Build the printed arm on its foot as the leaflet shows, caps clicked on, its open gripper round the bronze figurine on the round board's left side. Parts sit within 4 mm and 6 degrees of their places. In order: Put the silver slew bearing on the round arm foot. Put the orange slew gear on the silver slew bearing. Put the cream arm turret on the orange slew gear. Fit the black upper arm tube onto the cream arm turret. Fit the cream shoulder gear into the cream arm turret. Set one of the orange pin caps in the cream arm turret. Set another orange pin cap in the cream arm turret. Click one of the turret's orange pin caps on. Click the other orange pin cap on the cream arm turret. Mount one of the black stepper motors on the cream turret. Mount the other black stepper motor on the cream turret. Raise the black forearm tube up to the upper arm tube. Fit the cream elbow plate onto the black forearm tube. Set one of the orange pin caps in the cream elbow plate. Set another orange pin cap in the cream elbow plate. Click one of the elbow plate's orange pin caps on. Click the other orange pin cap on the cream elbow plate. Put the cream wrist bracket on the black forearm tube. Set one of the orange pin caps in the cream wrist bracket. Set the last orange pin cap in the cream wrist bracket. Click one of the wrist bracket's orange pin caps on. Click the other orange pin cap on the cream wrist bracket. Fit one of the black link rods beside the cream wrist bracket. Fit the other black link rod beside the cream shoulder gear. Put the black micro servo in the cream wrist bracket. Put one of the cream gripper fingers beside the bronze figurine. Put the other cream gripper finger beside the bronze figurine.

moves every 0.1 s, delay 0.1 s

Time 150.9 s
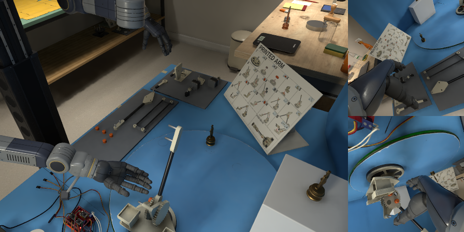C540 R471672367584500446538571559096t515488623i521606624m504606626r487605622l472601604e343638382 L479641530500600500414500550096t515512623i521394624m504394625r487393622l472396602e464578474

hold
Re500505506
R499499500e500510513
Re500513517
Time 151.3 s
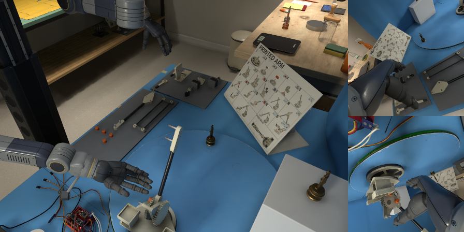C540 R471672367584500446538571559096t515488623i521606624m504606626r487607622l472602603e343640385 L479641530500600500414500550096t515512623i521394624m504394625r487393622l472396602e464578474

Re501514520
Re503515523
Re504515525
Re506514526
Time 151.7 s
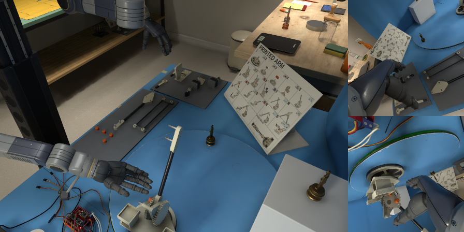C540 R471672367584500446538571559096t515488623i521606624m504606626r487607622l472602603e344647395 L479641530500600500414500550096t515512623i521394624m504394625r487393622l472396602e464578474

hold
Rl500502499e502503506
hold
hold
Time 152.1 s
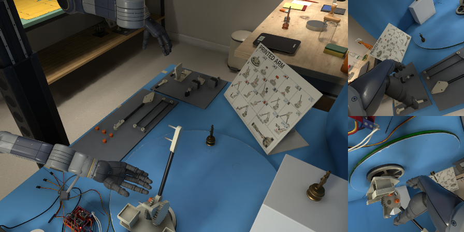C540 R471672367584500446538571559096t515488623i521606624m504606626r487607622l472604603e345649400 L479641530500600500414500550096t515512623i521394624m504394625r487393622l472396602e464578474

Rt500502501i500499500m500499500r500499500l500499500
R499495501t500514502i500491502m500491500r500491500l500493504
R499490501t500517502i500488501m500488500r500488500l500492504
R499487500t500513501i500486501m500489500r500489500
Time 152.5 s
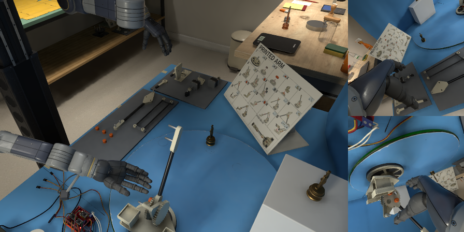C540 R471670367584500446538571559086t515497625i521598626m504599626r487599622l472599605e345649400 L479641530500600500414500550096t515512623i521394624m504394625r487393622l472396602e464578474

R499487500i500489500m500489500r500489500l501492503
R499488500i500496500m500495500r500495500l501493503
R499489500t500501498i500497500m500495500r500495500
R499493500t500499500i500498500
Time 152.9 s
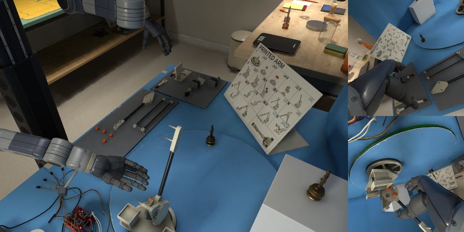C540 R471665367584500446538571559069t515505625i521588626m504589626r487589622l473590609e345649400 L479641530500600500414500550096t515512623i521394624m504394625r487393622l472396602e464578474

Rt501515500i499489499m500493499l500499500
Rt500501500i499500500m500499500
Rt501518499i500493500m500495500
Rt500495499i500505500m500502500
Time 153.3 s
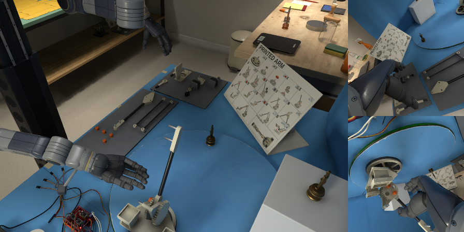C540 R471664367584500446538571559058t515512625i521584626m504586625r487588622l474586610e345649400 L479641530500600500414500550096t515512623i521394624m504394625r487393622l472396602e464578474

R499498501t500495499
R500496501501500498500
R501492500503500497500e499497493
R501488499504500496500e499495490
